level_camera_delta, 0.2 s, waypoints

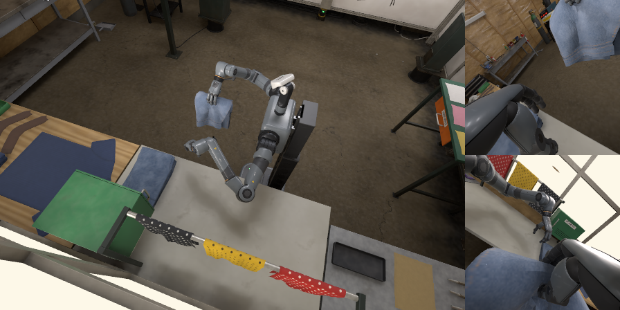R -60 1146 1098, -8 98 -19, -41 -21 -89, 17, tips 5 27 123, 25 59 124, 6 63 125, -14 67 121. L -175 1248 770, 1 100 0, 63 0 -78, 62, tips 17 -7 123, 27 -86 124, 6 -86 124, -16 -86 121. Base. Camera 2290, 4 86 51, 100 -5 0

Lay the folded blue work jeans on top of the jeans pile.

R501498499500501500485t516544481i498479490m500483493r500494498 L501500499500500500499t500499500i500501500m500501500r500501500 B500500453
